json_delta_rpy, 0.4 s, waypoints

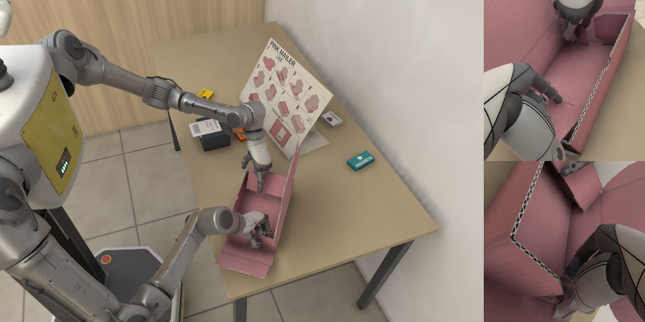R 611 -57 836, 39 -28 -88, 61 79 2, 0, tips 18 43 122, 20 56 123, 7 50 66, -11 47 60. L 589 179 862, -22 -2 -98, -50 86 10, 65, tips 10 4 134, 16 -107 135, 7 -47 80, -10 -43 70. Base. Camera 520 -635 1884, 3 66 -75, 100 -4 0

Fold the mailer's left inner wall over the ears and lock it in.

{"right": {"position": {"x": 2.8, "y": -1.3, "z": -3.1}, "rotation": {"roll": -0.2, "pitch": 0.2, "yaw": -0.4}, "thumb": {"thumb_x": 3.9, "thumb_y": 28.3, "thumb_z": -15.5}, "index": {"index_x": 5.8, "index_y": -24.7, "index_z": -19.1}, "middle": {"middle_x": 0.0, "middle_y": -0.7, "middle_z": 1.8}, "ring": {"ring_x": 0.0, "ring_y": 0.1, "ring_z": 0.0}}, "left": {"position": {"x": 6.6, "y": 8.4, "z": -10.7}, "rotation": {"roll": -0.1, "pitch": 2.1, "yaw": -8.4}, "grip": 0.60, "thumb": {"thumb_x": -0.5, "thumb_y": 0.0, "thumb_z": -0.1}, "index": {"index_x": 0.0, "index_y": 5.0, "index_z": 1.0}, "middle": {"middle_x": 0.0, "middle_y": -0.3, "middle_z": -0.2}, "ring": {"ring_x": -1.0, "ring_y": 0.0, "ring_z": 2.0}}, "base": {"forward": -0.3, "left": 0.1, "turn_left": 0.1}}
